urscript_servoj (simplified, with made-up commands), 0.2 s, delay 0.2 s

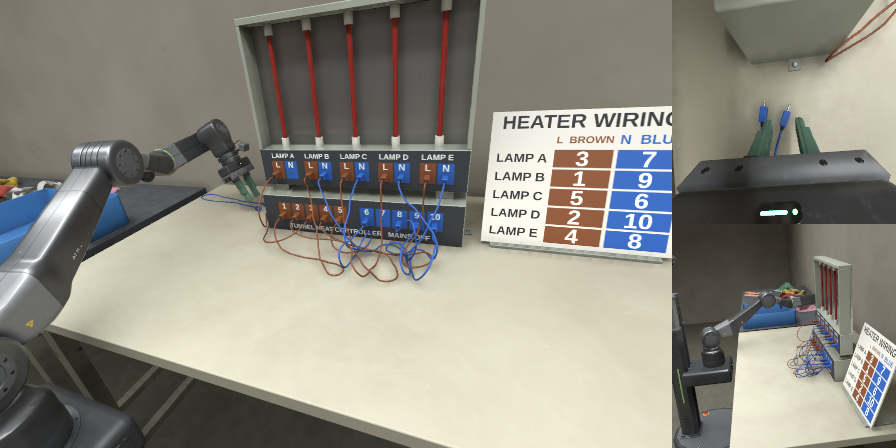R joints -12 70 18 -24 97 103, 804 3 54, -2 -42 -91, -100 5 0, 32. Torso joints 322. Base. Camera -26 -640 430, 82 35 -45, 35 -93 -9
servoj([-0.2062, 1.2300, 0.3160, -0.4206, 1.6920, 1.7926])
rq_move(181)
set_torso([0.322])
set_base([0.000, 0.000, 0.0000])

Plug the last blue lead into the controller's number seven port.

servoj([-0.1983, 1.2381, 0.3896, -0.4216, 1.6132, 1.8118])
set_base([0.000, 0.000, 0.0001])
